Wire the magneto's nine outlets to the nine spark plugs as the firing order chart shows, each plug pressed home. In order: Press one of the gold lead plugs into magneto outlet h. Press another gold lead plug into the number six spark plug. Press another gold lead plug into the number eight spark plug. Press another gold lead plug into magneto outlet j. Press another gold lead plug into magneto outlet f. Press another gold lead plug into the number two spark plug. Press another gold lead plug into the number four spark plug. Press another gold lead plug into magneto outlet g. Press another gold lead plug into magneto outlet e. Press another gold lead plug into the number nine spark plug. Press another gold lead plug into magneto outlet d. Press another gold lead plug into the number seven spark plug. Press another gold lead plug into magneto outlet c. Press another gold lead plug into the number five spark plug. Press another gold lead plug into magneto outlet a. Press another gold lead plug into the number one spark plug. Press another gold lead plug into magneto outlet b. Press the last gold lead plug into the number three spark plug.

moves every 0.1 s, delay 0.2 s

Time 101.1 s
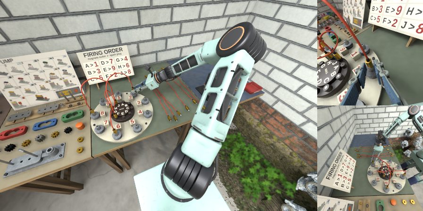C550 R460631397418556511513500599024e555538332

R525486495499504493500
R530485492497506486500
R530489489495509479500
R528493488493511475500
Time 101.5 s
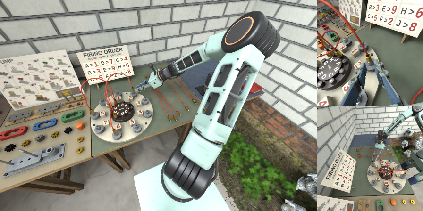C550 R468627395423562514518500598024e554531326

R526495487492513473500
R524497486490515473500
R523500485489515473500
R523501485487515473500
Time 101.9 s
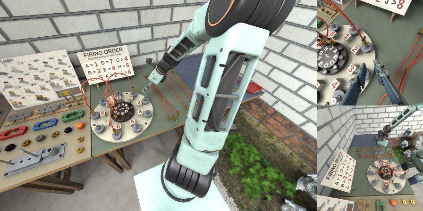C550 R481624389458589516538501593024e529512309

R523503484486516475500
R523504483485516475500
R522506482484516476500
R521507482482517477500
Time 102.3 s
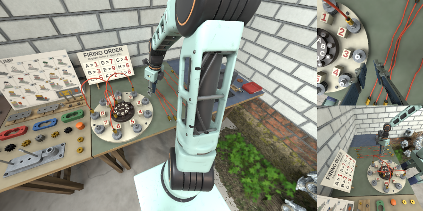C550 R491625382496600502558501581024e517511309

R521508481481517479500
R520510480480516481500
R519511480479516483500
R517511481479515484500
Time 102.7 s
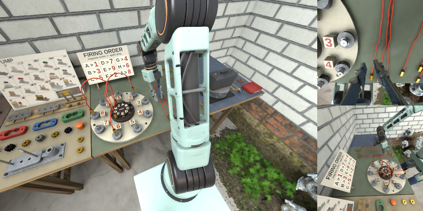C550 R500629373523593471577500564024e509520322

R515511482480514487500
R513511483482512489500
R512511485485510492500
R510512487488508494500
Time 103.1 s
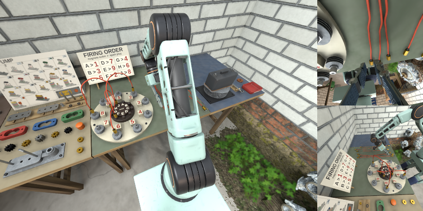C550 R507633365531574440589500546024e505534337

R508512489491506496500
R505513491494504498500
R503509494
R501504497
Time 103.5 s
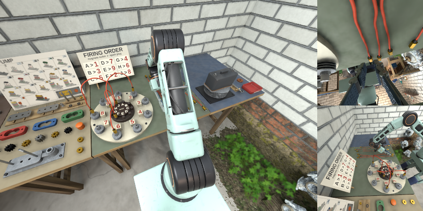C550 R510639360529562427593500537024e506542343

hold
hold
R500501500
R503505496500500499500
R506509491
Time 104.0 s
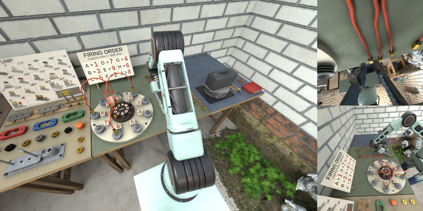C550 R511640360529562427593500537024e506542344

R506509489
R504508489
R503507492
R502506496
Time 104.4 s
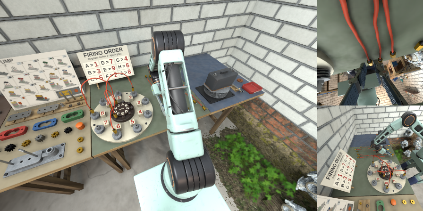C550 R513643356529561427593499537024e506542343

R501504498
hold
R500502500500500500476
hold
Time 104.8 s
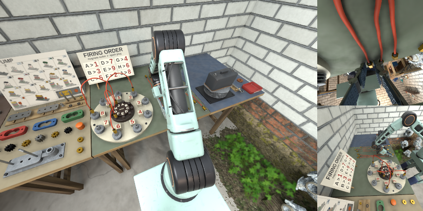C550 R513645354529561427593499536024e506542343

R500502500500500500500
R501501500
hold
hold
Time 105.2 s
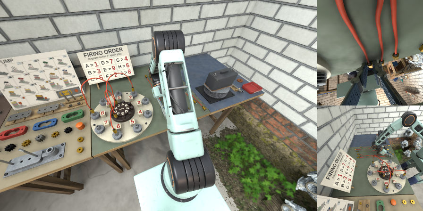C550 R513645354529561426593500536016e506542344

hold
hold
R501490501501497500500
R503478501503494501500
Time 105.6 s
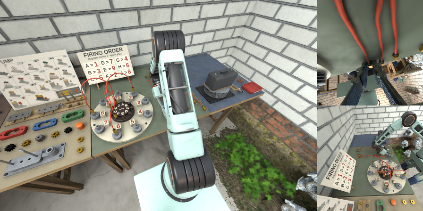C550 R513645354529561426593500536016e506542344

R505473501506489503500
R508474502509483505500
R506476504512478508500
R503479506513475511500
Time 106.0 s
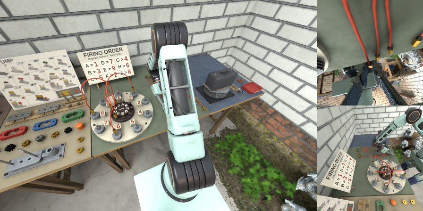C550 R515636354536567435588500548016e507530334

R497483509514475513500
R491488513514477515500
R486491516512478517500
R482492517511479519500
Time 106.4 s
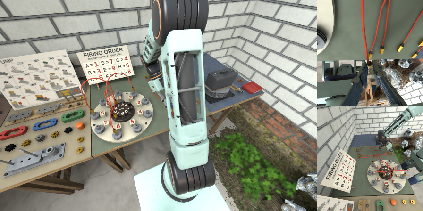C550 R515628358541585466565500576016e510514314

R480493517510479520500
R481493516509478521500
R482493515506478521500
R482493513504478522500
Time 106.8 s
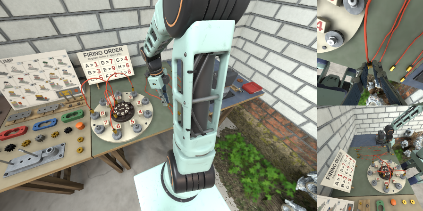C550 R507625365521597492536500593016e516508300

R483494507503479523500
R483493500502479524500
R482493491500482525500
R481494483498486525500
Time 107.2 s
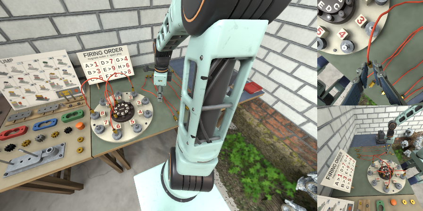C550 R501622369493600500507501600016e520506296

R482496479497490523500
R483497478497493520500
R485500479496495517500
R488503483497496513500
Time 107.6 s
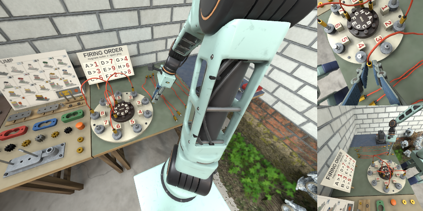C550 R492619362456589493484500599016e526506295

R491507488498497509500
R493508492499498506500
R496505497
R499502499
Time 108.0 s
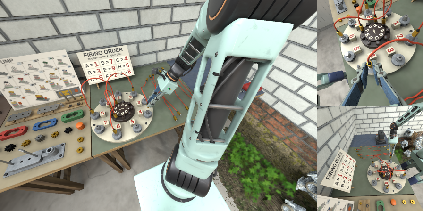C550 R487621355441580487479500598016e529508299

hold
hold
hold
hold
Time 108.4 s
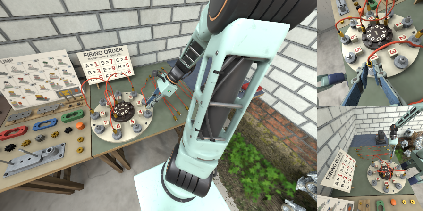C550 R486622355440579487479500598016e529508299

R500504500
R500507499499500500500
R500507499
R500506500
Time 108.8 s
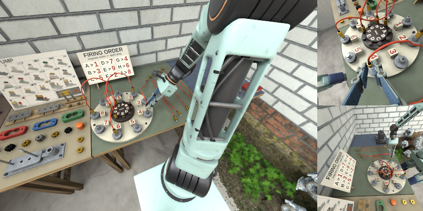C550 R486623355440579487478500598016e529508300

R500507500
R500509500
R500511500501500499500
R500513500501500498500
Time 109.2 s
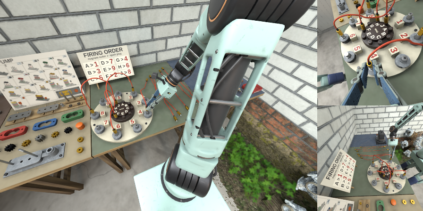C550 R486626355440579486478501598016e530509303

R500513500500500497500
R500514500
hold
hold
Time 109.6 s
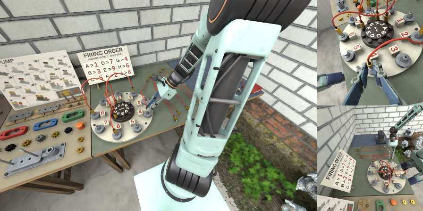C550 R486628355440579487478500598016e531510305

hold
R500506500500500498500
R500500500500500500500
R500498500
hold
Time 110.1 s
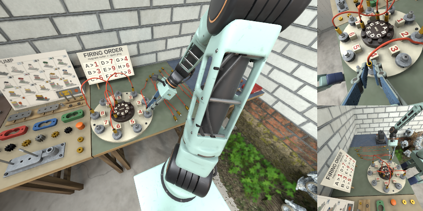C550 R486627355440578486478500598016e531510303

hold
R500500500
hold
hold
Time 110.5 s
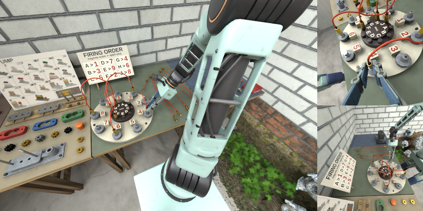C550 R486627355440579486478500598016e531509303

hold
R500500500500500500510
R500500500500500500508
hold
hold
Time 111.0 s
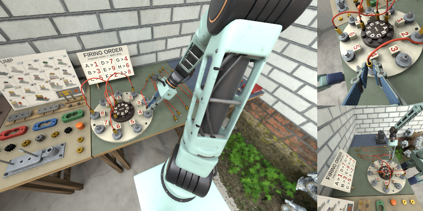C550 R486628355440579486478500598024e531510303

R503497501
R509489504500499498500
R513483508501496495500
R513481514503492490500
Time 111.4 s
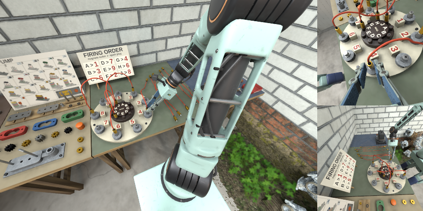C550 R487626355440579486478500598024e530509302

R510484520505488484500
R504491523507485480500
R499496527509483478500
R497499531511482478500
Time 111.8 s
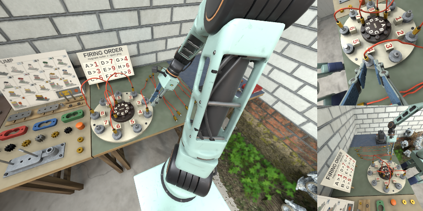C550 R492619362458589484465500594024e526508301

R496500533512481480500
R495501535514481482500
R494503536515481483500
R492504538516481484500
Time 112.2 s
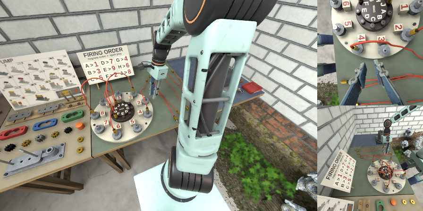C550 R491618376492599493440501580024e519510306

R492505539517481485500
R492506540518481486500
R492508541518481488500
R491510543518481490500
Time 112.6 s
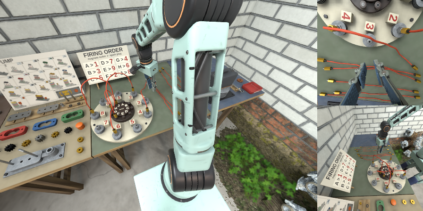C550 R488620392514597518420501560024e512512310

R490511542518482492540
R488511540518482493540
R485512537517484495540
R483513532515486497539
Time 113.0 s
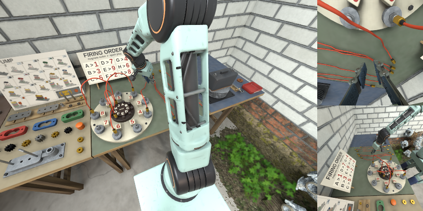C550 R484624411519586547407501536026e505516315

R483514526512489497500
R485515520509492498500
R489516516506495499500
R495516511504497500500
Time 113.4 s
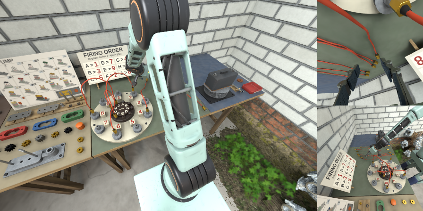C550 R476629425513573567402501518069e495521319

R499513506
R500507502
hold
R501500500
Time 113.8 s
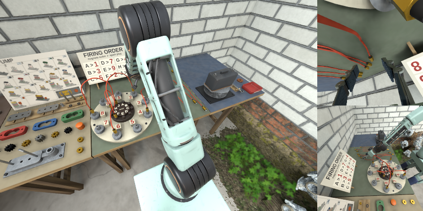C550 R473634429510570571401500514070e491525322

hold
hold
R501509512500497500462
R502518522500495500500
R502519521500497500500
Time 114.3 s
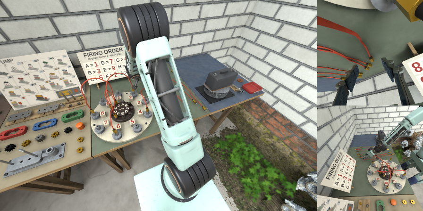C550 R473635430510570571401500514070e491526324

R501512514
R501509511
R501509510
R501508508
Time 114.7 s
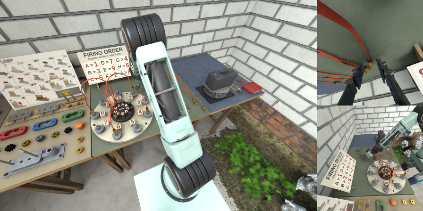C550 R474642438507570571400500510031e490532330

R500506504
R500504502
hold
hold
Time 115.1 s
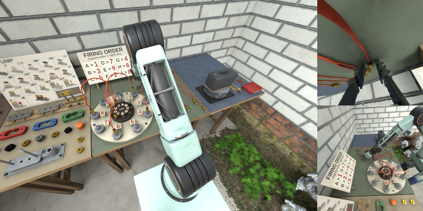C550 R475645441507569572400500510032e489535332

R500503500500500500490
R500503500500500500490
R500503500500500499490
R500503500500500499477
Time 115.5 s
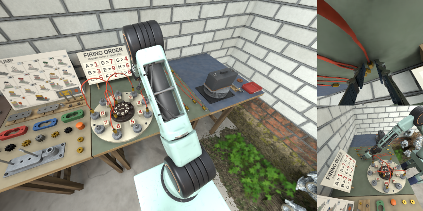C550 R475645441507569572400500510028e489535332

hold
R501502500499500500500
hold
hold
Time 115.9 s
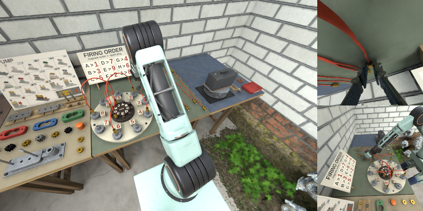C550 R474645441507569572400500510016e489535332

hold
hold
R504492495499503500500
R509482490499506500500
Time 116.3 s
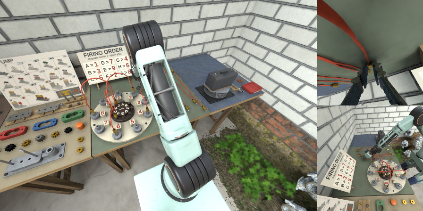C550 R474645441507569572400500509016e489535332

R514476482499510500500
R520476474497515500500
R526475466496520501500
R532473459496524501500
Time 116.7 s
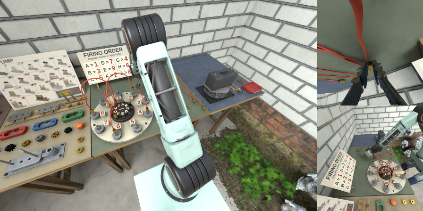C550 R479637435515570570402500521016e492527325

R536473455496526502500
R537473452495528502500
R537473451495529502500
R534473451495529503500
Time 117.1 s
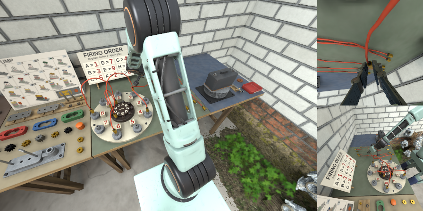C550 R493625417535575557416499553016e498517314

R530472450496530504500
R525470449496531504500
R518467449497531504500
R512466450498531504500
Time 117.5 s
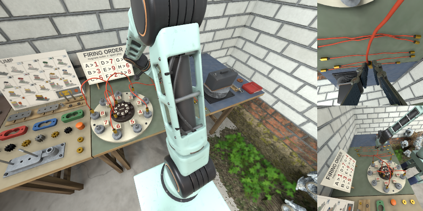C550 R507613396550580533446499584016e504510303

R502465450498530504500
R492463451498531504500
R481463454499530503500
R471463457499530504500
